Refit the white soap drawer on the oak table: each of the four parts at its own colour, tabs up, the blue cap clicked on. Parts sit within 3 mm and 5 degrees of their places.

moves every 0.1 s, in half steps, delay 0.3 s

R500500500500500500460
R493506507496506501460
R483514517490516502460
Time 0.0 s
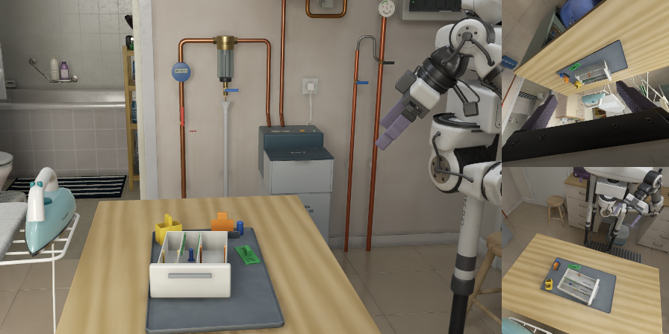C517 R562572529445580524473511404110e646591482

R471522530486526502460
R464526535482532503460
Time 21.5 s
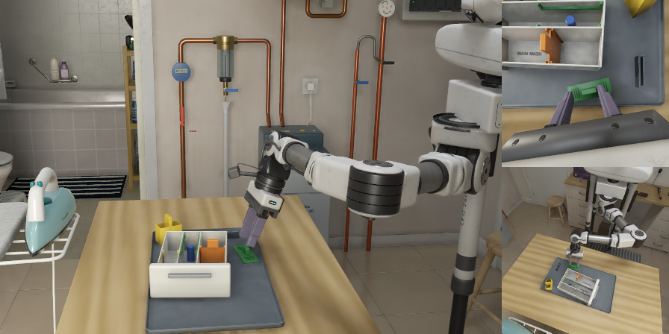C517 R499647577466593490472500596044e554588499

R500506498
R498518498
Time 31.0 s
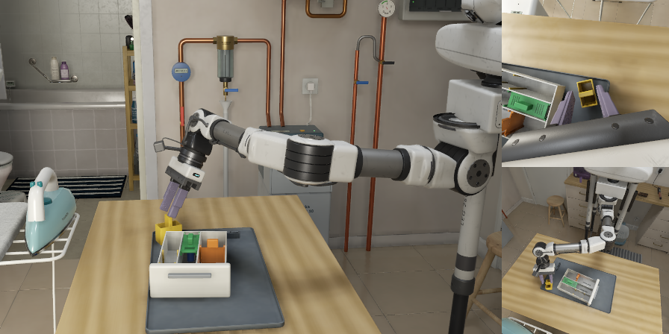C517 R451638597461589478452501588041e529585538

hold
hold
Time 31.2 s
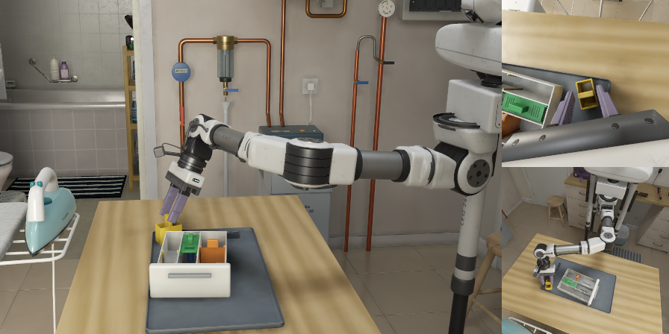C517 R451641598461589478453501588041e529587538

R500500500500500500482
hold
hold
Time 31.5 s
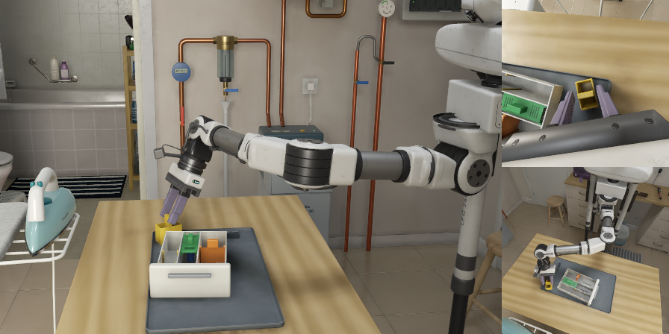C517 R451642597460589478453501588041e529587538

hold
hold
hold
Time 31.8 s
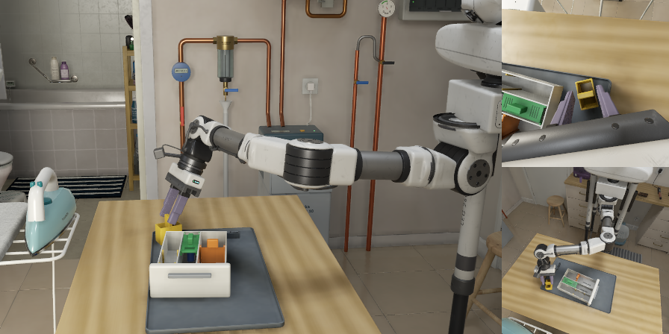C517 R451642597460589478453501588041e529587538

R500490500500498500495
R500472500500492500500
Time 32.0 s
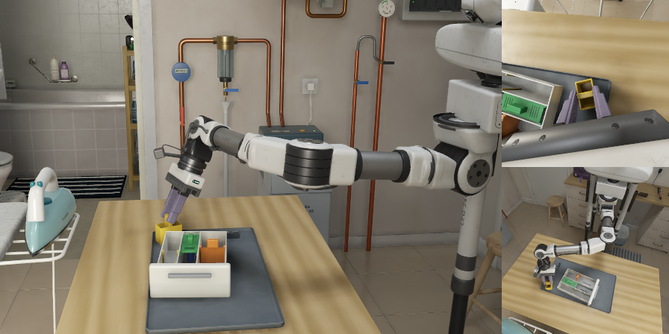C517 R451642597460589478453501588027e529587538

R503450493502482502500
R505436481505470503500
R506434466507464503500
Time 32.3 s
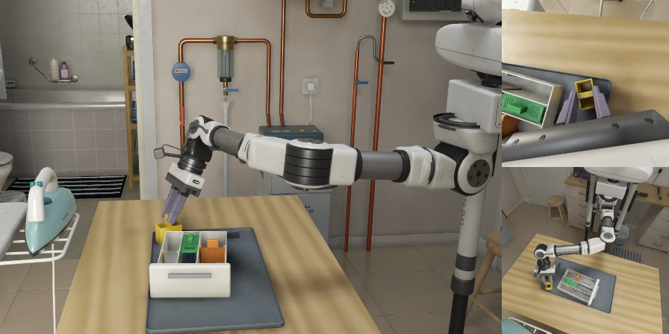C517 R451641597461589478452501588027e529587538

R510442452507460503500e509480484
R511456437507460503500
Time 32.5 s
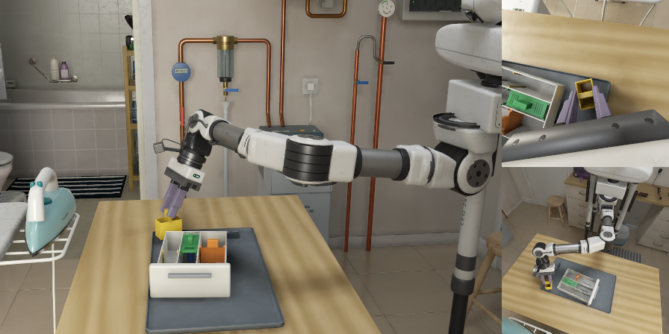C517 R451637597461589476448500585027e529585539

R511472427507460503500
R513482423507460503500
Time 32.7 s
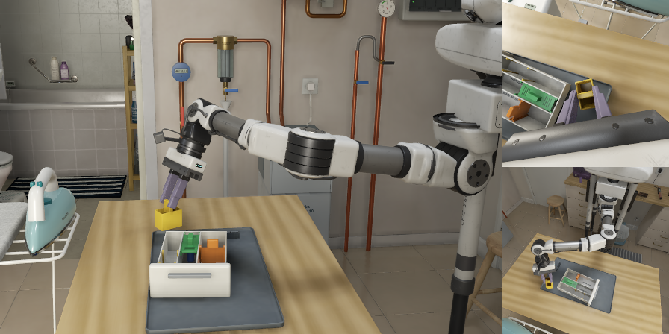C517 R452630594463589474438497578027e529581538

R515492422507460503500
R515496422507460503500
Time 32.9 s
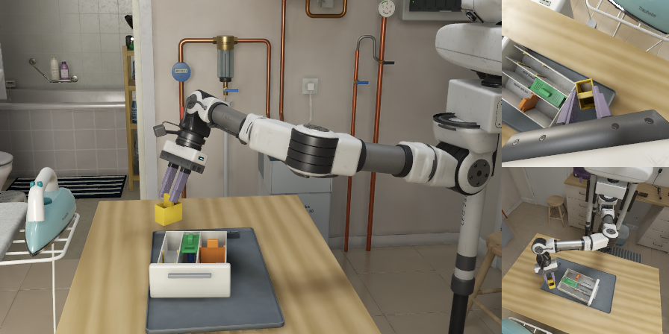C517 R453625588466590471427495568027e530580536

R515500422507462503500
R515502422507462503500e522486464
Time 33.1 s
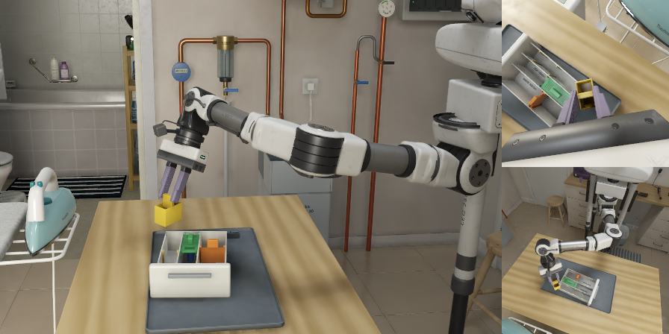C517 R454623580470590469418492557027e532579532

R515502422506460501500e526480465
R515502422506460501500
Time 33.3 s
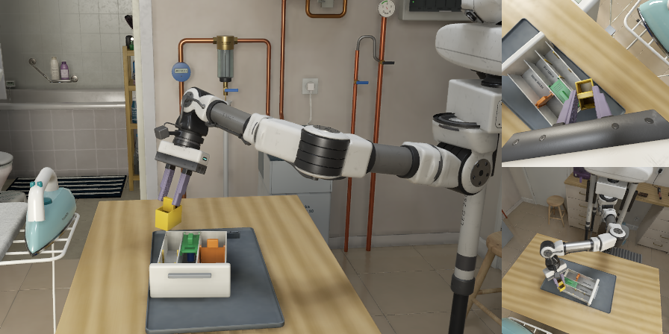C517 R455622574472590467413491548027e534579527

R515506422507460503500
R512512433505466503500
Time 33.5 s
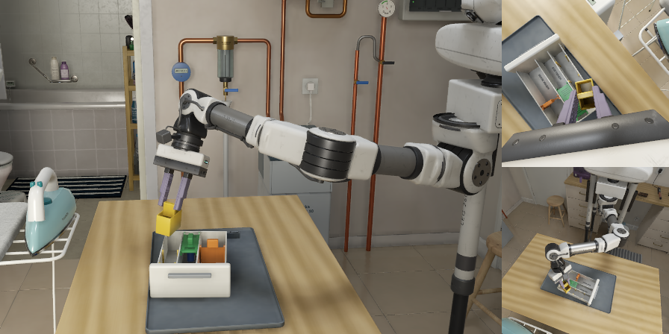C517 R457623564477591466406488533027e536578523

R509516450504474501500
R505516471502484502500
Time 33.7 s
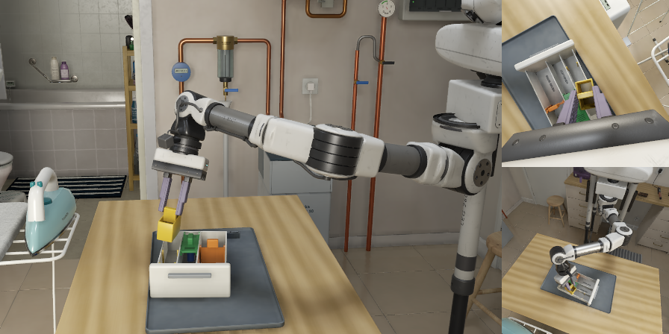C517 R458622558480591465403488522027e539576520

R502510487500492500500
hold
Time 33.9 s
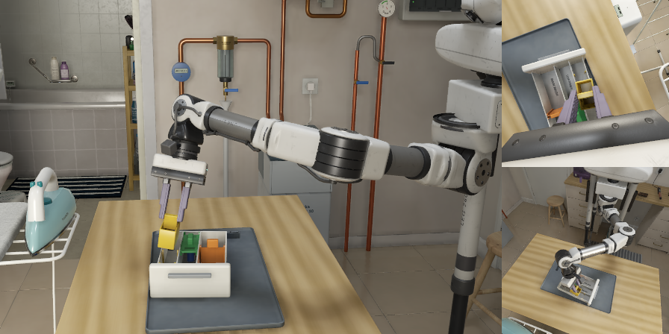C517 R459624549485592464401486506027e541577516

R500498502500500500500
hold
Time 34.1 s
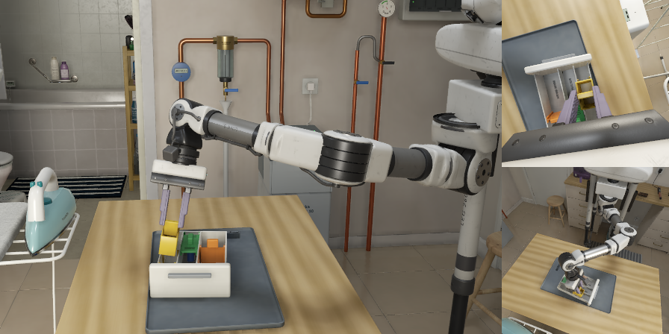C517 R460625546487593465401486500027e542578515

R500500500
R502508498
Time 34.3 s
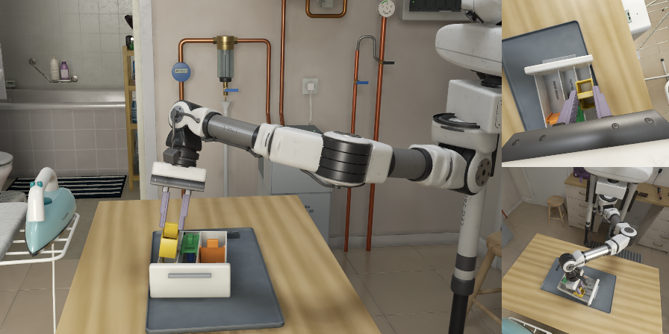C517 R460626545487592464401486498027e542578515

R501514496500500502500
R503514493
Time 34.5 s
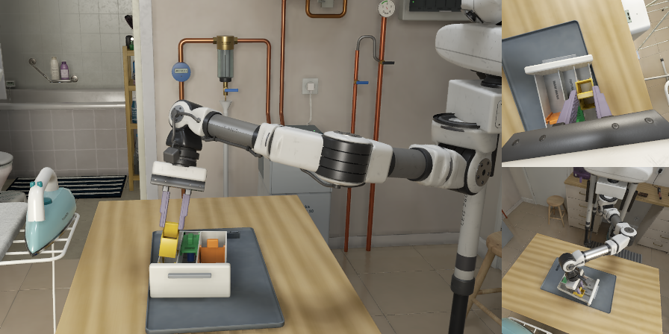C517 R460626545487592464401485498027e542578515

R503510495498500500500
R498512500492500489500
